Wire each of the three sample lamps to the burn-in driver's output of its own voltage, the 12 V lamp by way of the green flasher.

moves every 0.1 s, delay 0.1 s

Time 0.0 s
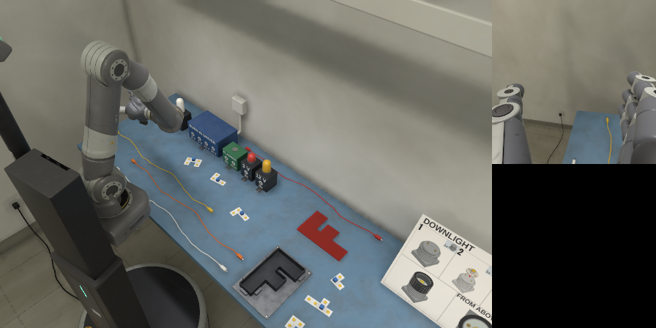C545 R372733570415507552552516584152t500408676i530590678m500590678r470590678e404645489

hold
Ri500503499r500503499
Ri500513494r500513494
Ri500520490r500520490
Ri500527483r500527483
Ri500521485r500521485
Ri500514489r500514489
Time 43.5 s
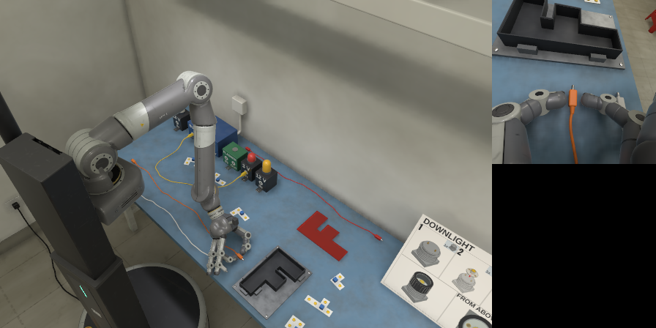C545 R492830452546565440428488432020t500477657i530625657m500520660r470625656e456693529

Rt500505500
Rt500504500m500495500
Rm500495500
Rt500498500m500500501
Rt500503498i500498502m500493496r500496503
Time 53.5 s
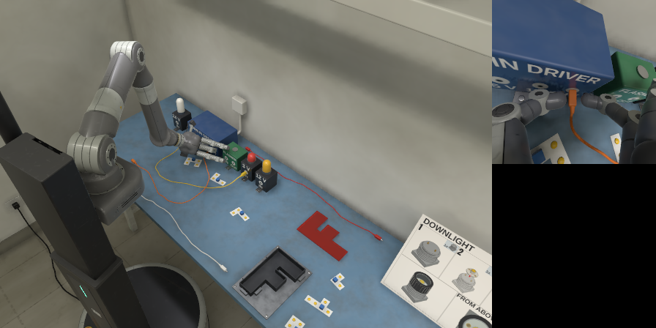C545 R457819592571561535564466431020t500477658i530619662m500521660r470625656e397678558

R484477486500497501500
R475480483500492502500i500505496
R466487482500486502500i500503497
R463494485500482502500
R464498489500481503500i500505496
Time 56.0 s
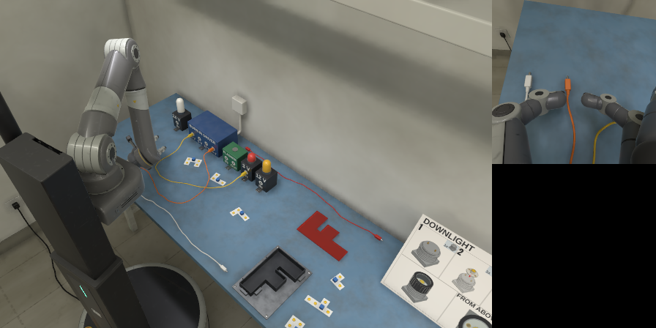C545 R373818576458565564577487563020t500477658i530623659m500521660r470625656e394678558

R493510504e496510503
R497506503
hold
R500501500
hold
hold
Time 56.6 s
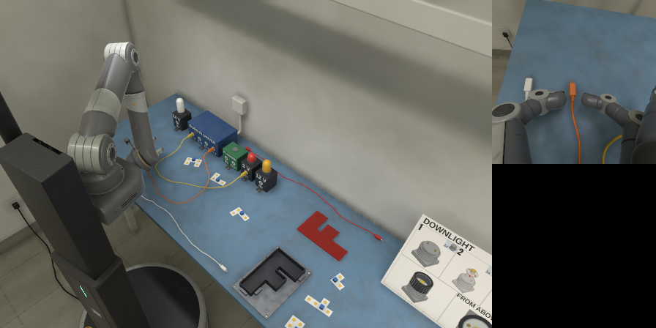C545 R371822578457565563576488564020t500477658i530623659m500521660r470625656e392682560

R498502503500499500500
R496505506500498500500
R495510508500496500500
R494512509500495500500
R495511508500497499500
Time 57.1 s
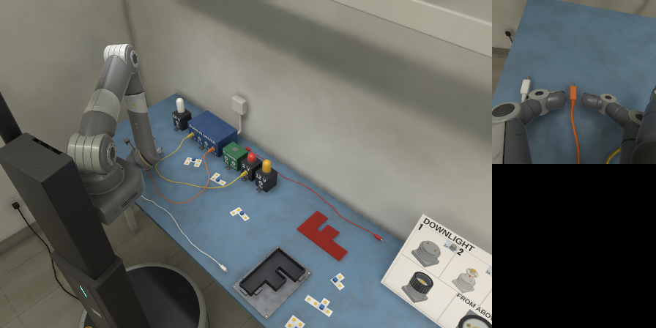C545 R368826581454564561572488568020t500477658i530623659m500521660r470625656e390685561

R497509505
R498507503
R499505502e496507501
R499504501
R499503500
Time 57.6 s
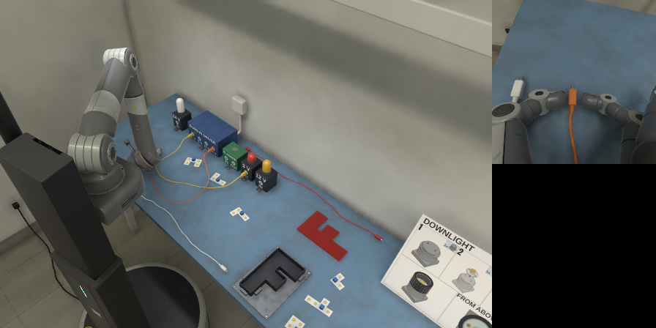C545 R367830583454565560572487569020t500477658i530623659m500521660r470625656e388689562

hold
hold
R500501500500500500500t500504500i500502498m500495500
hold
Rm500495500
Rt500504501m500495500
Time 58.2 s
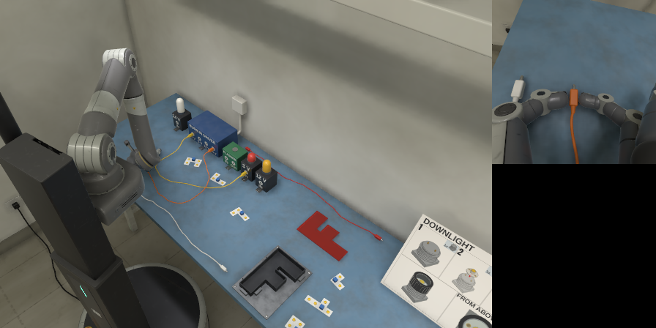C545 R367830583454565560572487569012t500480657i530622660m500516660r470625656e388689562

Rm500495500
Rt500504500m500498500
Rt500501498i500502498m500495497r500498502
Rt500506496i500499501m500487492r500494505
Rt500511493i500496504m500480487r500493506
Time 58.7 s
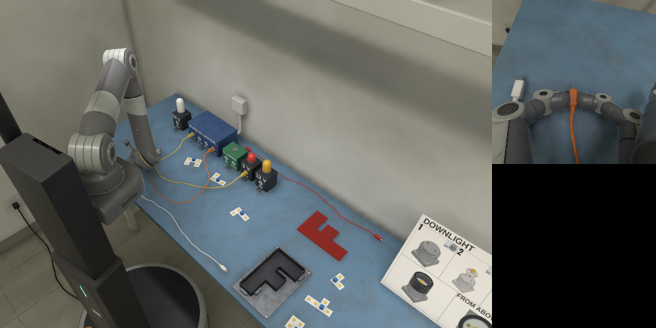C545 R367830583454565560572487569007t500482657i530621660m500513660r470624657e388689562

R500501500t500512493i500493506m500480487r500493506
Rt500514492i500492506m500479487r500492506
Ri500492506
Ri500493505r500492506
Ri500494504
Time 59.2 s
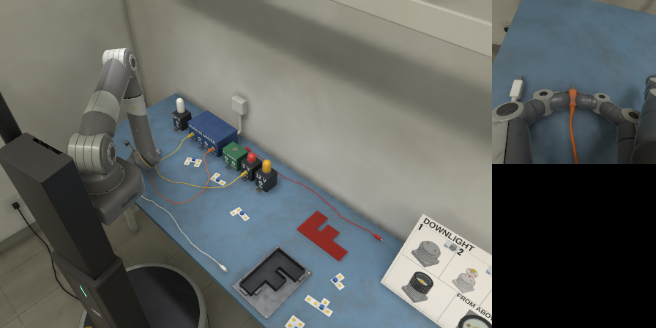C545 R367830583454565561572486568006t500483657i530611668m500512659r470622659e388689562

hold
hold
Ri500508494r500507494
Ri500510493m500480488r500509492
Ri500510492r500509492
Ri500510492m500479488r500503497
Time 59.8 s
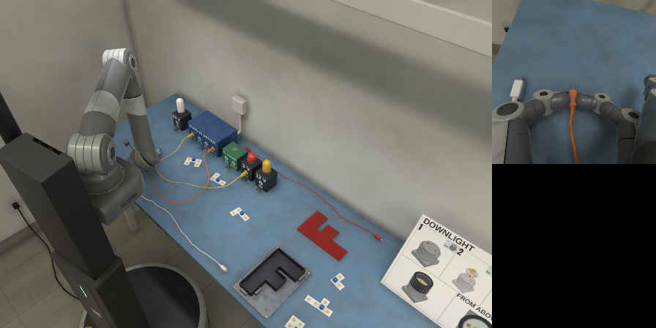C545 R367830583454565561572487569006t500483657i530614666m500512659r470628654e388689562

Ri500509492r500499501
Ri500508493r500500499
hold
hold
hold
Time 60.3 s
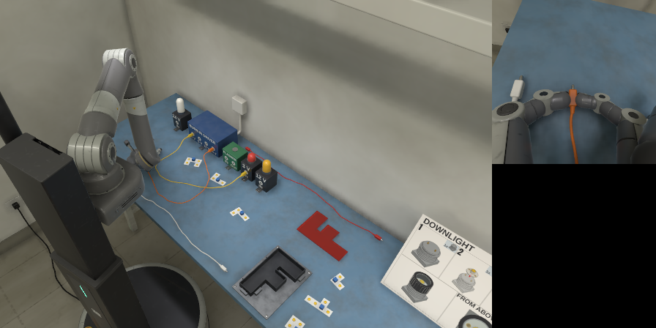C545 R367830583454565560572487569006t500483657i530625656m500512659r470626656e388689562

R501495501
R502489503
R503482505500503500500
R504477507500507499500e495475494
R507476512500512497500e490472492
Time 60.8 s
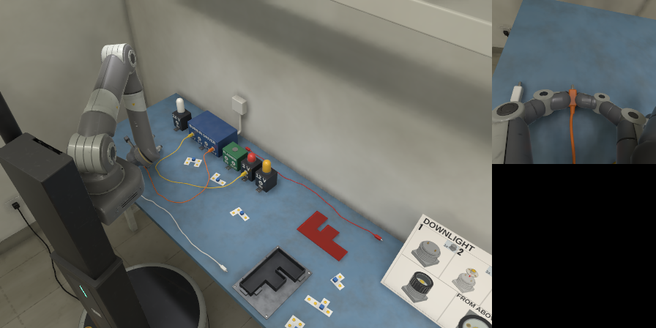C545 R369823585457565563575487565005t500483657i530626656m500512660r470626656e387681560

R509477516500516496500e488472491
R510481517500518496500e486476491
R511486518500518496500e484482492
R511491519500519496500e482487494
R510494520500519496500e479491495
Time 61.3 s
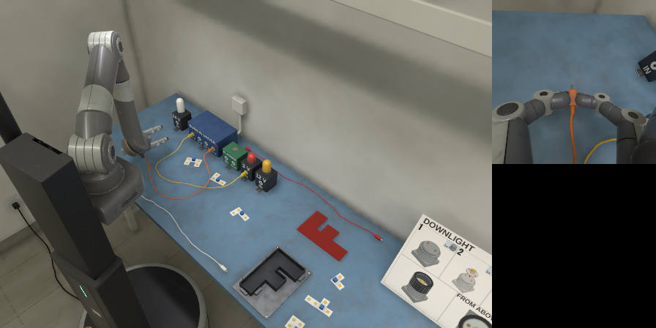C545 R375813595485568572591481537005t500483657i530626656m500512660r470626656e380669556

R511497520500518496500e477495495
R511499519500518496500
R511500519500519495500
R510500519500519495500
R509501519500519496500
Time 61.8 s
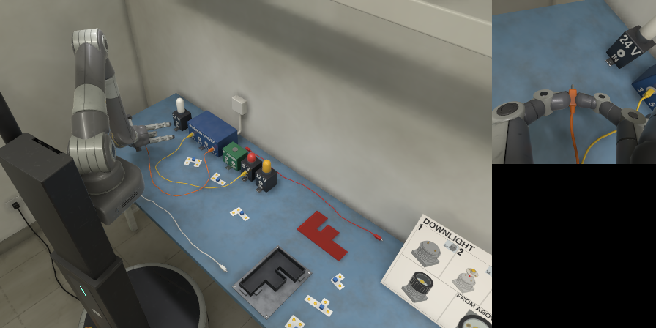C545 R382813606515568572597475504005t500483657i530626656m500512660r470626656e367667553

R510502519500519496500
R511502519500518495500
R511502519500518495500
R511503520500519495500
R511504521500519495500
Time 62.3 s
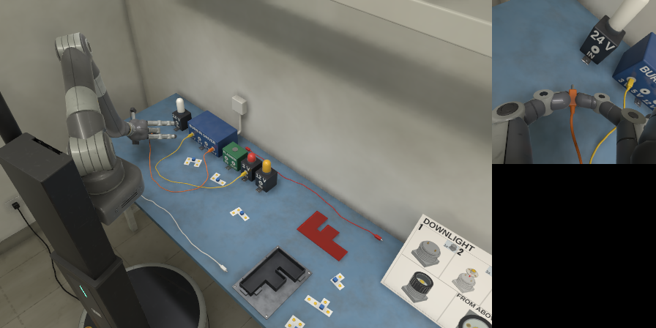C545 R389813615541566563591469474005t500483657i530626656m500512660r470626656e356670552

R512505521500518496500
R513505522500518496500
R514506523500518496500
R516508523499518496500
R516509521499516496500
